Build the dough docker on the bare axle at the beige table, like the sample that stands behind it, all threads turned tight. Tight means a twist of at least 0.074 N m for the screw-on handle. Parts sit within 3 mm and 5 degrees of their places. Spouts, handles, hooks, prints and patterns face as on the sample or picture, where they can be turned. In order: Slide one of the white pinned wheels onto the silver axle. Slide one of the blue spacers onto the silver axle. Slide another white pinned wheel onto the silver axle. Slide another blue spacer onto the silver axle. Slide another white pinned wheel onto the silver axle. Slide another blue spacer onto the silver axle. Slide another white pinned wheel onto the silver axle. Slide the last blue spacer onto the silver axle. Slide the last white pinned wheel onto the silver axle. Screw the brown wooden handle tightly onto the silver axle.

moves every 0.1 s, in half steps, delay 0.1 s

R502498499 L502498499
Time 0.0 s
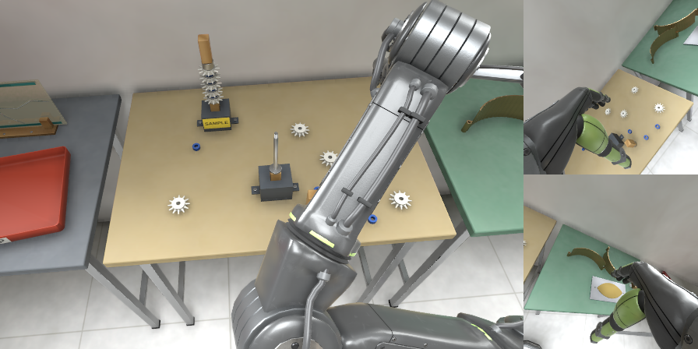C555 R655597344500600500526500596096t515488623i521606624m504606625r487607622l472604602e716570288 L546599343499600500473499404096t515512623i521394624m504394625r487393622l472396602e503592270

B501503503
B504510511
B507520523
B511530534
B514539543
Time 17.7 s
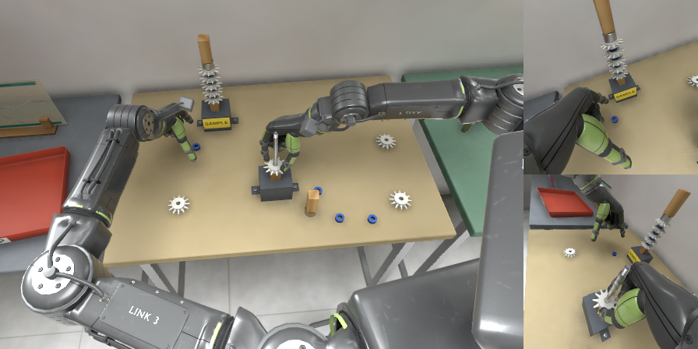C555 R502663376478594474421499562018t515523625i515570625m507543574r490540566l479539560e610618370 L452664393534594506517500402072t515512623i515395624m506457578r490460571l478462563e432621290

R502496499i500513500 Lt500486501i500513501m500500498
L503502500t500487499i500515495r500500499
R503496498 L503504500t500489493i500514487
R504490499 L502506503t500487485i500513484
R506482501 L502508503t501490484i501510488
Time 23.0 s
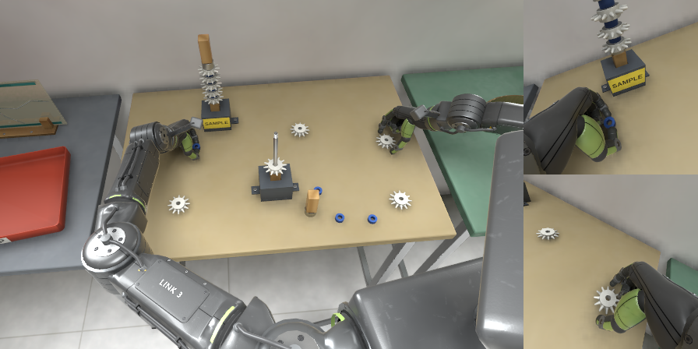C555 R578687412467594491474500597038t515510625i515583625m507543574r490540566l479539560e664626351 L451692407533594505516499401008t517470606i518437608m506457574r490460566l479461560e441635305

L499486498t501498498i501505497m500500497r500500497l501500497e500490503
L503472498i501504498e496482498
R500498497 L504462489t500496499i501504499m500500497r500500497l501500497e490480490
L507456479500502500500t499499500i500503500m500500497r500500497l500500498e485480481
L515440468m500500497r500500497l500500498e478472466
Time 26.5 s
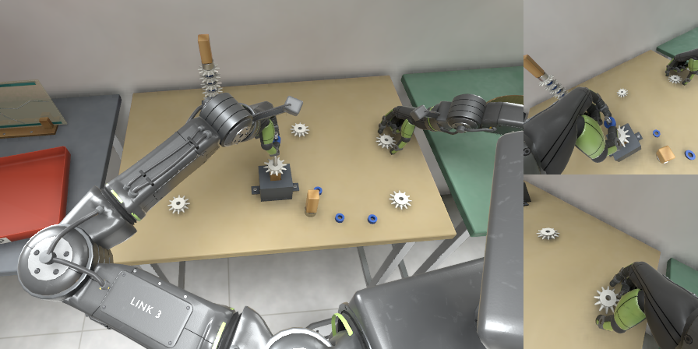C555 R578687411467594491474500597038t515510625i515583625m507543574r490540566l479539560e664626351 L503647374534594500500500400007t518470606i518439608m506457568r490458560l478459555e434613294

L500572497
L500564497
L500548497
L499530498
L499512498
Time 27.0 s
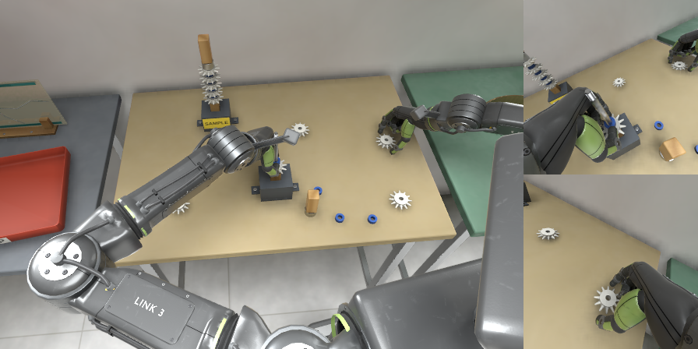C555 R578687412467594491474500597038t515510625i515583625m507543574r490540566l479539560e664627351 L503665374534594500500500400007t518470606i518439608m506457568r490458560l478459555e433619293

L500502497
hold
hold
hold
Rt500506500i500494500 L500496500i501502499
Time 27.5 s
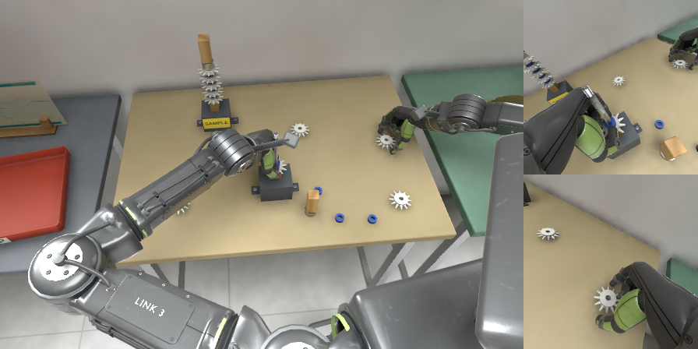C555 R578687411467594491474500597038t515510625i515583625m507543574r490540566l479539560e664627351 L503666374533594500500500400007t518470606i518439608m506457568r490458560l478459555e433620293

R500500500t500512500i500488500 Li500501500
Rt500512500i500488500 Lt500501500i500499500
Rt500502500i500498500 L500496497t500504501i499497500
Rt500505499i501496499m500500498r500501498l500500498 Lt499506500i499495499
Rt500508499i501493499m500500497r500500497 L499492498t499507500i499492499m500500503r500500502l500500502
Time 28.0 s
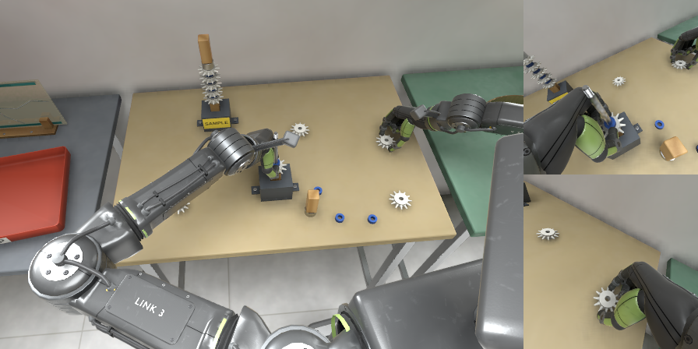C555 R578687412467594491474500597026t515518625i515575625m507543574r490540566l479539560e664627351 L503666374533594500500500400011t518472607i518436608m506457568r490458560l478459555e433620293

R500500497t500508499m500500497r500500497l500500497 L499486498t499503500i499495500m500500505l501502503
Rt500508499i500492499m500500497r500500497 L497482500m500500505
Rt500509498i500491498m500500497r500500497l501500498 L494482499t500499500r500500502l501501503
R500498497t500511498i501490498m500500497r500500497l501501498 L492482499m500500502r500500502l500500502
R500488497t500512498i501489498m500500497r500500497l501501498 L487484500r500500502
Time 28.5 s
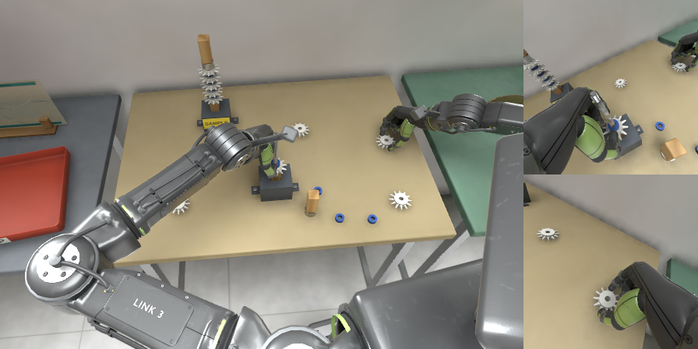C555 R578687412467594491474500597021t516521624i515571625m507543569r490540561l479540556e664627351 L502663374534594500500500400018t517476607i517430608m506457573r490458563l479461558e433619293

R498476497e498486501 L478484502
R485466491500496500500t500508499i501493499m500500497r500501498l500500498e498480504 L470482504r500501501
R468458485501492502500t500503500i500497500m500501498l500500498 L463480504r500501501
R449450474500488500500t500502500i500498500m500501499r500502499 L457480504e495498484
R429432469500484500500m500501502r499501501l500500501 L454472506r500501501e495488484
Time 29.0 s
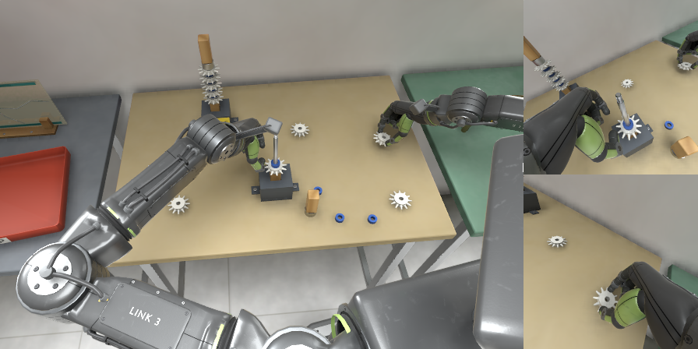C555 R574679409467594490471500596016t515525624i515568625m507544565r490541558l479540553e663624352 L494658375534594499500499400018t517476607i517430608m506457574r490459565l479461559e432618289

R421432465500484500500t500504499i500496499 L451478506e495494484
R419434462500484500500t500503500i500497500m500500503r500500502l500500502 L449480507e496498485
R419432462500486500500t500502500r500499502 L449478507e496496485
R419432462500486500500t500501500i501498500m500499503r500499503l501499502 L452476507
R419432462500486500500 L452476507
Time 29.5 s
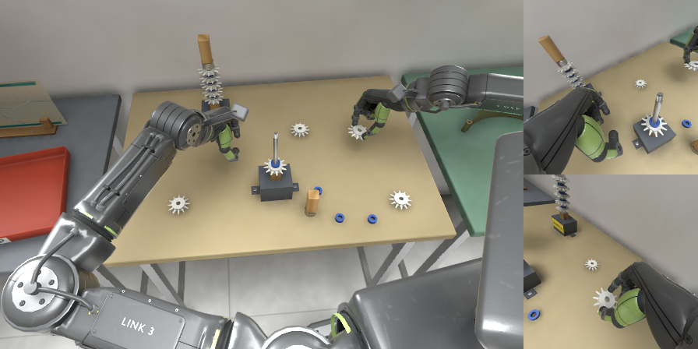C555 R552661400469594485457500590017t515524625i515568625m507544568r490541560l478540555e653616360 L480652377534594499500499400018t517476607i517430608m506457574r490460566l479461559e431616285

R419434462500488500500m500500503r500500502l501499502 L451478509
R417434464500490500500i500499500r500500502 L452478510
R417434464501490502500l500500501 L456480509
R419436462501492502500t500501500m500500501l500500501 L462482510
R420436461500492500500r500500501 L468484508501500502500
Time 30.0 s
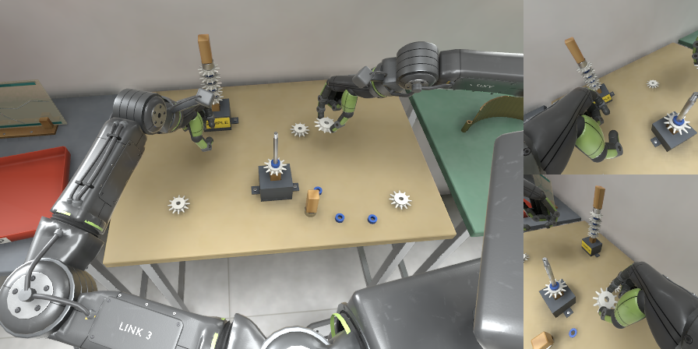C555 R529644389471594482448500585017t515524625i515569626m507544571r490541563l479539557e635607366 L467647380534594499499499400018t517476607i517430608m506457574r490460566l479461559e430616283

R426440465500494500500m500500501 L474488506
R434446471501496502500 L481490505
R451458477501496502500 L490492503
R473472486 L494494502
R491488495
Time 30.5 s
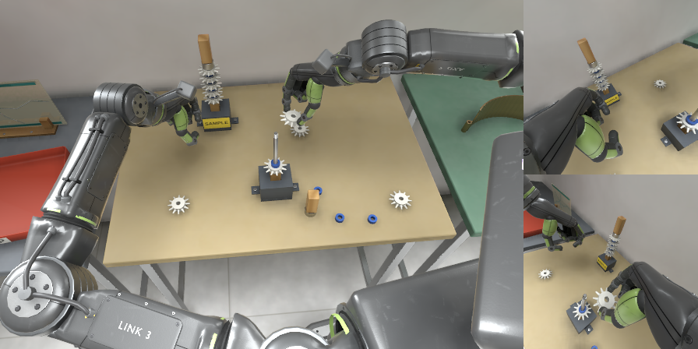C555 R511630381472594481443500582017t515524625i515568626m507544572r490541564l479539558e616598367 L461645382534594499499499400018t517476607i517430608m506457574r490460566l479461559e430616284

R499494498m499500501
hold
Rm500500501l500500501
Rr500500501
hold
R504498499
R506498498
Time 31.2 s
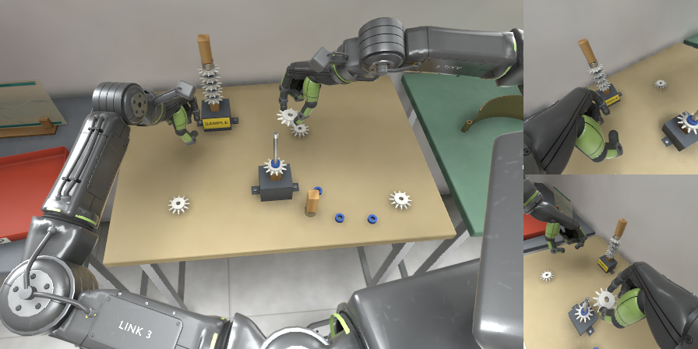C555 R510630381472594481443500582017t515524625i515568626m507543573r490541565l478539559e615597367 L461645382534594499499499400018t517476607i517430608m506457574r490460566l479461559e430616284

hold
hold
hold
R493496491500498500500
R481496482
R469498474502496499500
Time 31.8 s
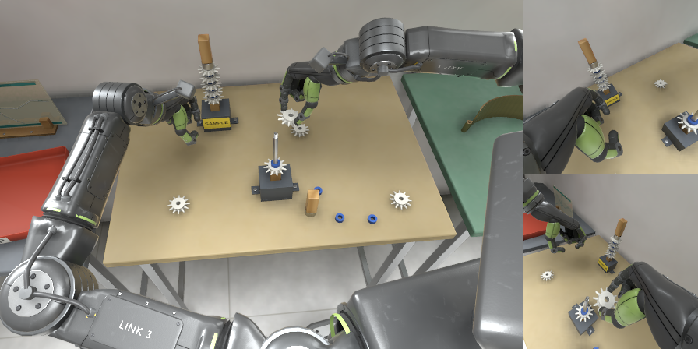C555 R510630380472594481443500582017t515524625i515568626m507543573r490541565l478539559e614597367 L461645382534594499499499400018t517476607i517430608m506457574r490460566l479461559e430616284

R465504469500494497500
R477512477
R494522489
R503528498 L504496499
R506536501
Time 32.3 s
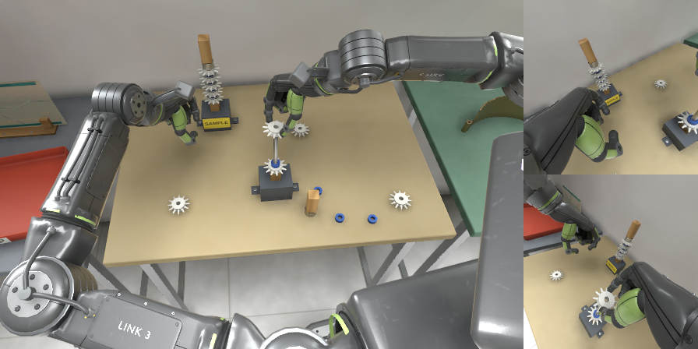C555 R503632375474594480441501580017t515524625i515568626m507543573r490541565l478539559e608597367 L461645382534594499499499400018t517476607i517430608m506457574r490460566l479461559e430616284

R504552499
R502568499
R502576499
R503574498e498534507
R503554498e501522504
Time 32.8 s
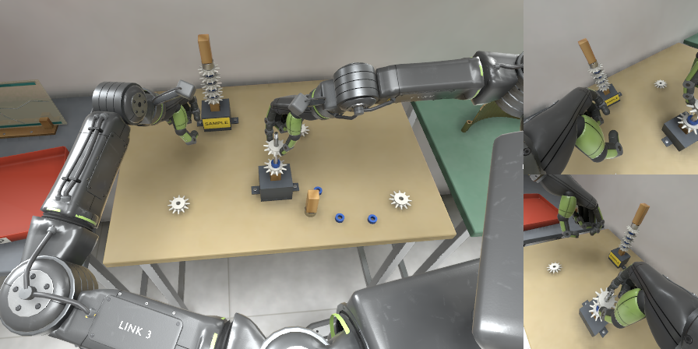C555 R503648375474594480441501581017t515524625i515568626m507543573r490541565l478539559e608605369 L461645382534594499499499400018t517476607i517430608m506457574r490460566l479461559e430616284

R503534498
R503514498
hold
hold
hold
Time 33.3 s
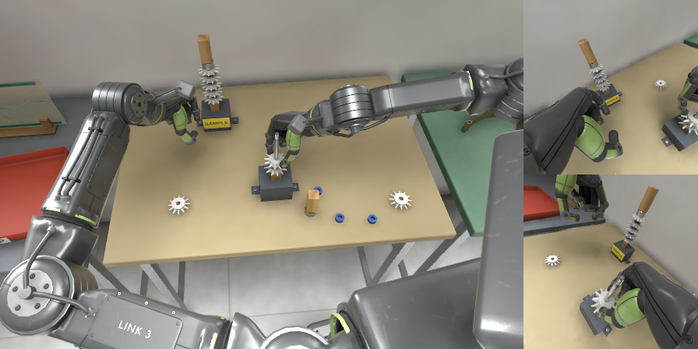C555 R503657375474594480441500581017t515524625i515568626m507543573r490541565l478539559e608609369 L461645382534594499499499400018t517476607i517430608m506457574r490460566l479461559e430615284

R502498499
hold
Rt500499500i499501500
Rt500492501i499510501
Rt500480501i499524501
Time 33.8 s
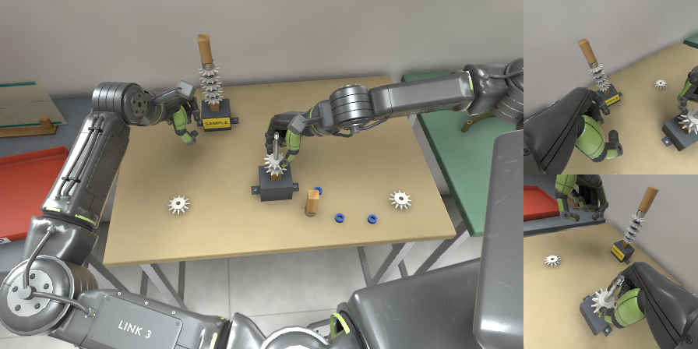C555 R503657375474594480441500581017t515524625i515569626m507543573r490541565l478539559e608609369 L461645382534594499499499400018t517476607i517430608m506457574r490460566l479461559e430615284

Rt500473500i499528499m500500501r500500501
Rt500474498i501525497
Rt500483497i501515497l501500501
Rt500491498
hold
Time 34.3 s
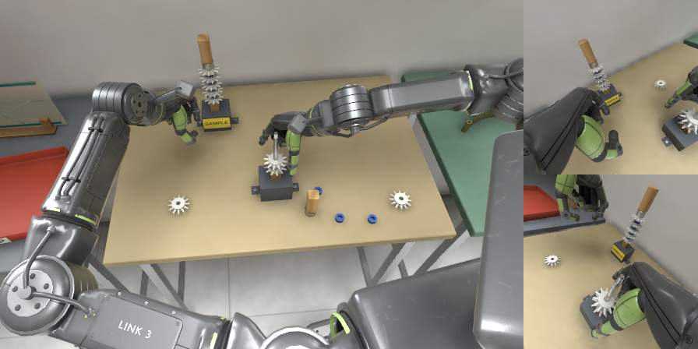C555 R503657375474594480441500581067t515492624i515604624m507543574r490541566l479539559e608609369 L461645382534594499499499400018t517476607i517430608m506457574r490460566l479461559e430615284

hold
R504486499t500511501i500489501
R508474501t500514501
R519474505501496502500t500514499i500487500
R535484508500494500500t500510494i500487489
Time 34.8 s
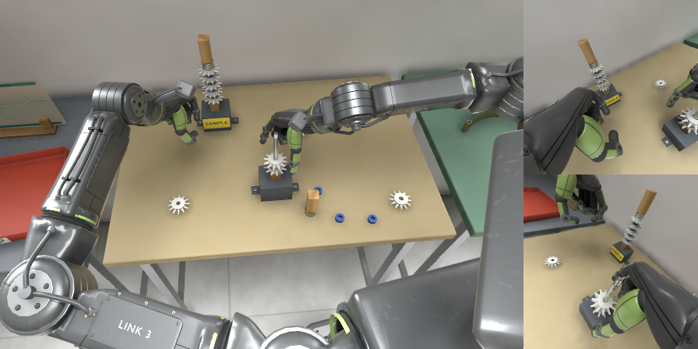C555 R504655375474594480441500581057t515497624i515596625m507543574r490541566l479539560e609608369 L461645382534594499499499400018t517476607i517430608m506457574r490460566l479461559e430615284

R563496509498488501500t500512486i500486483
R587510503498482501500t501511485i501489485
R598522491498480501500t501511488i502490492
R599532477500480500500t500507496i500501500
R594540464500480500500t500506497i501496499m500500499r500500499l500500499
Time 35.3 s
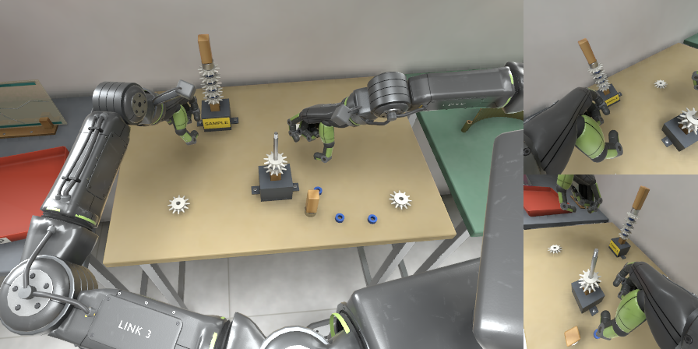C555 R521656376476594477431500573028t516516609i516576608m507543574r490541566l479539560e628610368 L461645382534594499499499400018t517476607i517430608m506457574r490460566l479461559e430615284

R585546453498478501500t500504499i500495500m500500501r500499500l499500500
R578550443497478500500i501494499l499500500
R573554437497480500500m500500501l500500501
R567554434498480501500t501501500i500499500l501500500e562524466
R567552434500480500500t501501500
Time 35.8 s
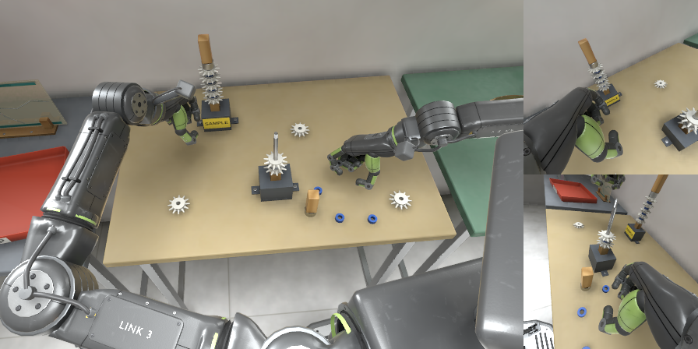C555 R544669364480594472419500558019t516523606i517570608m507543575r490540566l478539560e651619361 L461645382534594499499499400018t517476607i517430608m506457574r490460566l479461559e430615284

R564548439500482500500i500497499m500500499
R559542448498484501500t500499500i500499500
R545528464497488500500t500501500i500501500
R529516479499494498500
R515506490t500501500i500501500
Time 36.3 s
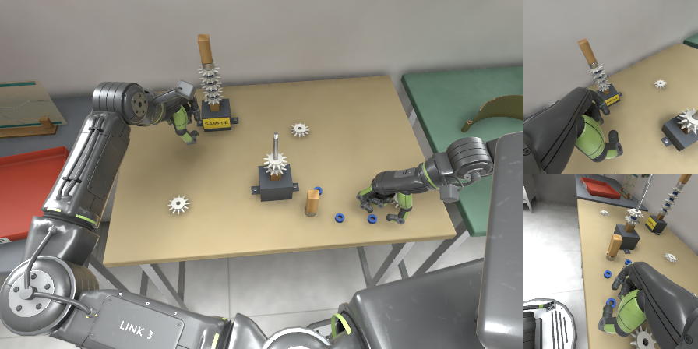C555 R560681349484594469411500545018t517523606i517569607m507543574r490540566l479539560e665624351 L461645382534594499499499400018t517476607i517430608m506457574r490460566l479461559e430615284

R505500496500498500500
hold
R500498500
R501500502
R497506505
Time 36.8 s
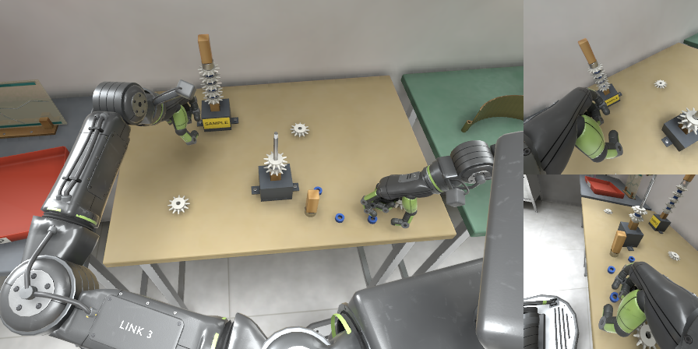C555 R562683348485594469410500543017t517525606i517570607m507543574r490540566l479539560e667625349 L461645382534594499499499400018t517476607i517430608m506457574r490460566l479461559e430615284

R492514512
R487526518503502500500
R485536520
R493534513
R498524504
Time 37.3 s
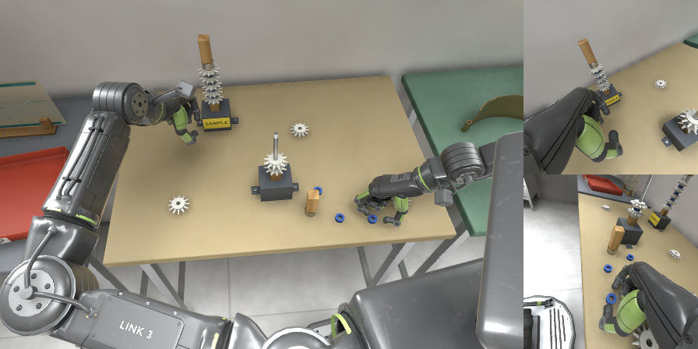C555 R559688352485594470410500544017t517525606i517570607m507543574r490540566l479539560e663627352 L461645382534594499499499400018t517476607i517430608m506457574r490460566l479461559e430615284

hold
R502502499
R502498499
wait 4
R500498500
hold
hold
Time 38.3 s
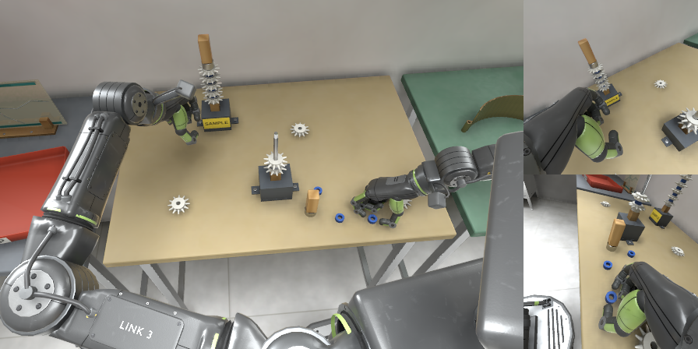C555 R559692353485594470410500544017t517525606i517570607m507543574r490540566l479539560e662629353 L461645382534594499499499400018t517476607i517430608m506457574r490460566l479461559e430615284

hold
Rt500505500i500495500
R502500499
Ri501495500
Ri501495500m500500501
hold
Rt500502500i500498500
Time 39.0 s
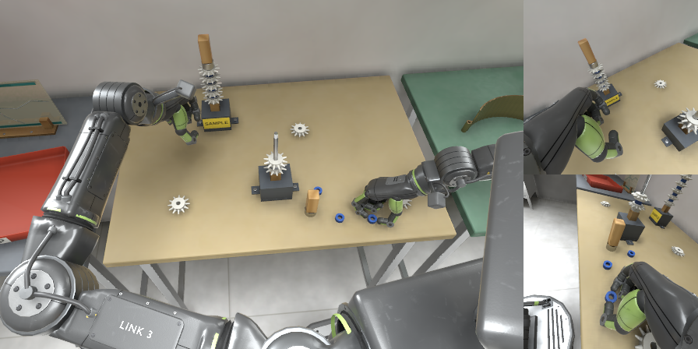C555 R559692353485594470410500544009t517530606i518564608m507543574r490540566l479539560e662629353 L461645382534594499499499400018t517476607i517430608m506457574r490460566l479461559e430615284

Rt501499500
Rt500501499i500497499m500500498r500501499l500500499
R502488499t501503498i501495498m500500497r500500497l500500497
R499476498t500505498m500500497l501500497
R492466503t500506498i501494497m500500497r500500497e493478508
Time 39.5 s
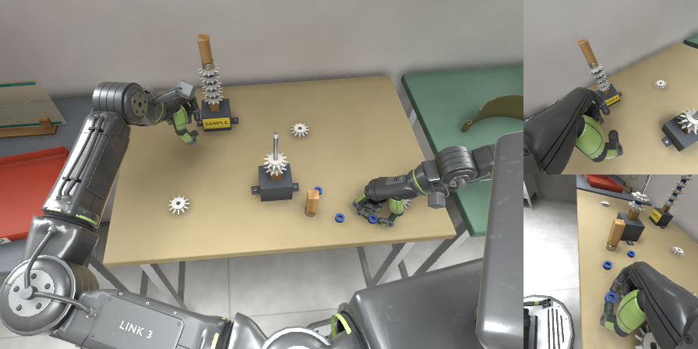C555 R559691353485594470410500544007t518530606i518561608m507543573r490540565l479539558e662629353 L461645382534594499499499400018t517476607i517430608m506457574r490460566l479461559e430615284

R483460508m500500497r500500497l501501497
R468448518502502499500t500505498m500500497r500500497
R454436526t500504498i501494498m500500497r500500497l500500498
R447426532500502500500t500503498i501495498m500500497r500500497l500500498
R443422535t500502499m500500497r500501498
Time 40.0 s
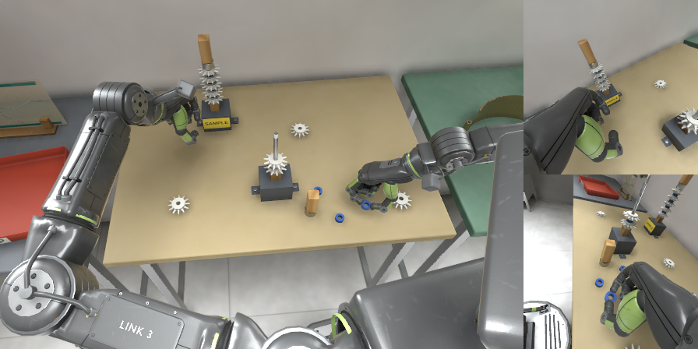C555 R552679357485594471411500545006t518531606i518561608m507543568r490540560l479540554e656623357 L461645382534594499499499400018t517476607i517430608m506457574r490460566l479461559e430615284

R445424536500502500500t500501499i501496498m500501498l500501499
R445424536t499500499m500501500r499502500l500501501
R443426538500504500500i500497499m500500502r499501502e439458523
R440426537m500500503r500500503l500500502
R437428537503504500500t500501500
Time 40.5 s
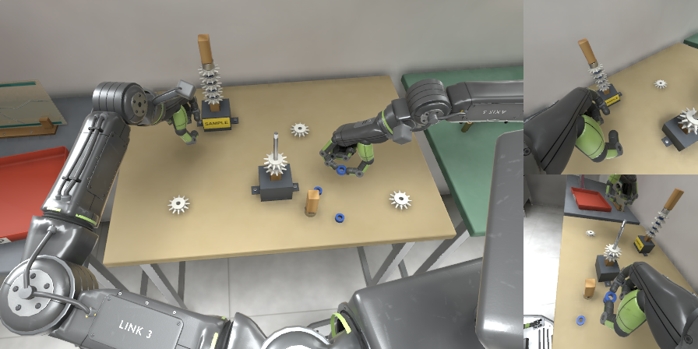C555 R535658367484594470412500547007t517531606i518561608m507544566r490541559l478541554e641613365 L461645382534594499499499400018t517476607i517430608m506457574r490460566l479461559e430615284

R436430535t500502499i501496498r500500501
R432434534501504502500m500500499r500501499l501500499
R428440532
R427450525500504500500t500501499
R433462515i500497499m500500501l500500501
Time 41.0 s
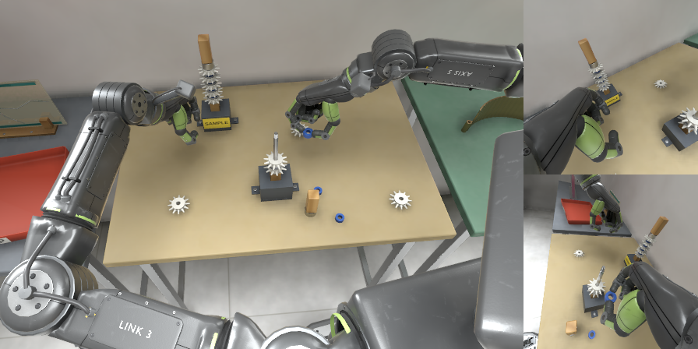C555 R516640376483594471413500549007t518531606i518561608m507544567r490542560l479541554e621604368 L461645382534594499499499400018t517476607i517430608m506457574r490460566l479461559e430615284

R452476507501502502500t499500500r500500501
R471486502
R490492500m500500501r500499501l500499501
Rr500499501
Rm500500502
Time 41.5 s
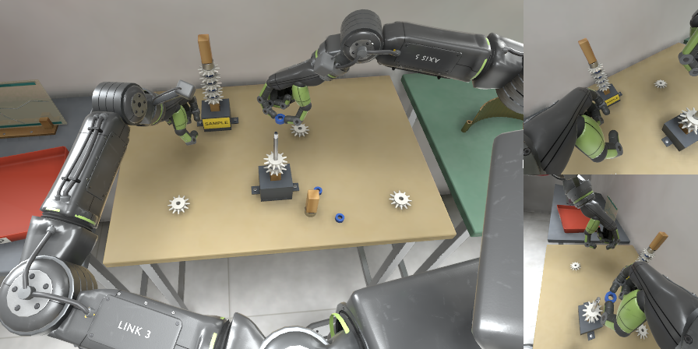C555 R504634379483594471414500550008t517530607i518561608m507544568r490541561l478540555e609602368 L461645382534594499499499400018t517476607i517430608m506457574r490460566l479461559e430615284

Rl501500501
R500500497r500500501
R496500488
R490504477
R491514476
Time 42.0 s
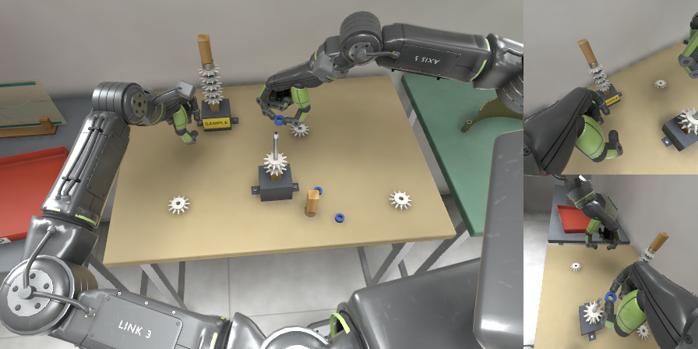C555 R503634377483594471414500550008t517530607i518561608m507544570r490541562l479540556e608602368 L461645382534594499499499400018t517476607i517430608m506457574r490460566l479461559e430615284

R495524484e494500499
R499526493e496504501
R502528496
R503542498
R503556500
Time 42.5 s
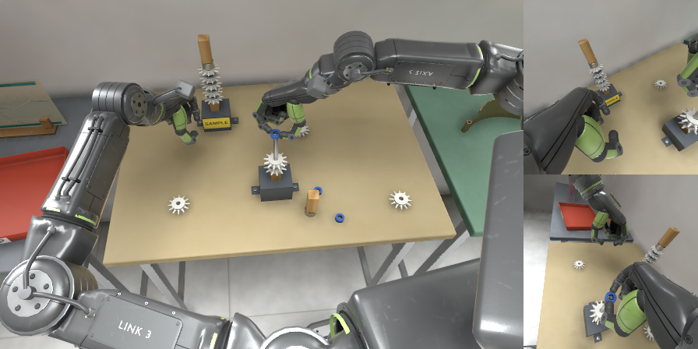C555 R502642374483594471414500550008t517530607i518561608m507544570r490541563l479540556e608603368 L461645382534594499499499400018t517476607i517430608m506457574r490460566l479461559e430615284

R504568499
R503570498
R502556499m500500501
R502534499
R503516498
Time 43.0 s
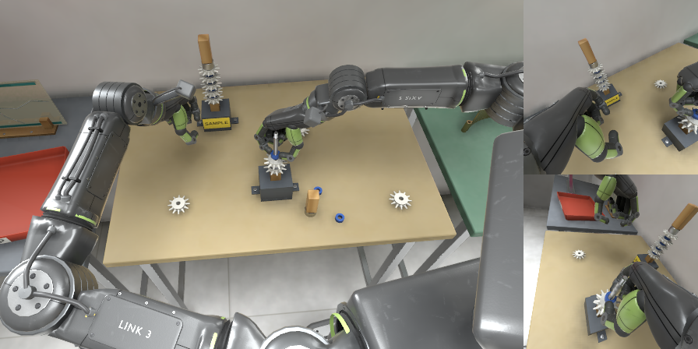C555 R502659375483594471414500551007t517530607i518561608m507544571r490541563l479540556e608611370 L461645382534594499499499400018t517476607i517430608m506457574r490460566l479461559e430615284

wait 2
R502498499
Lt500500501i500499502
Lt501505508i499492510
Lt501518516i498479516
Lt501529515i499472512
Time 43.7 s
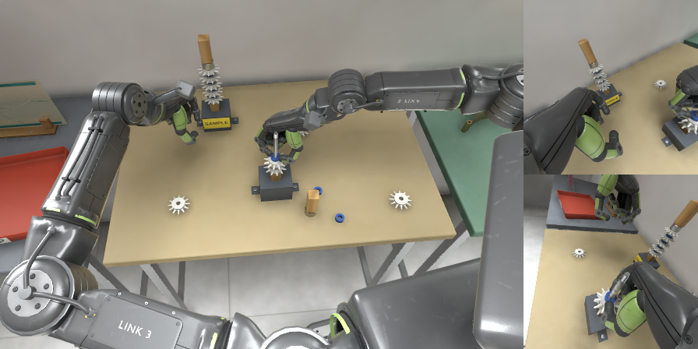C555 R502660375483594471414500551007t517530607i518561608m507544571r490541563l479540556e608612370 L461645382534594499499499400020t517477609i516427612m506457574r490460566l479461559e430615284

Lt498529507i500478505
Lt499518501
Lt498507499i500494499
Lt499503499
hold
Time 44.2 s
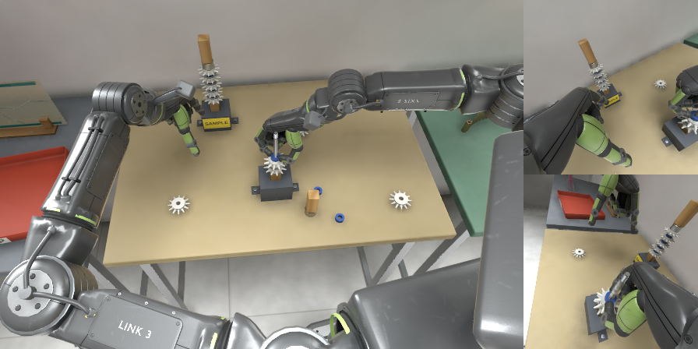C555 R502660375483594471414500551007t517530607i518561608m507544571r490541563l479540556e608612370 L461645382534594499499499400069t516511623i515397624m506457574r490460566l479461559e430615284

hold
Ri500498499 Lt499492501i500504501
R502496499i500499500 L504498499t499482502i500511502
Rt500499500i500501500 L511502504t500483501i500513501
R502494499t500497500i500503500 L520508509500502500500t500486500i500513500
